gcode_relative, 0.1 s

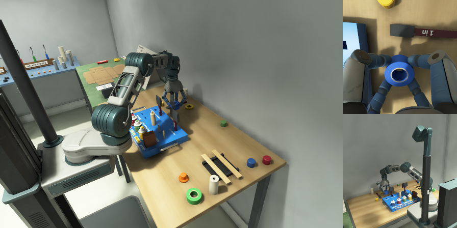R 612 197 66, 0 0 -100, 76 -65 0, 49, tips 0 -35 156, 34 0 156, 0 33 156, -34 0 156. Base. Camera 132 -776 676, 35 77 -53, 88 -46 -8

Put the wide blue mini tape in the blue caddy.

G91 G1 X-0.8 Y0.3 Z15.0 A0.0 B0.0 C0.0 S34.2
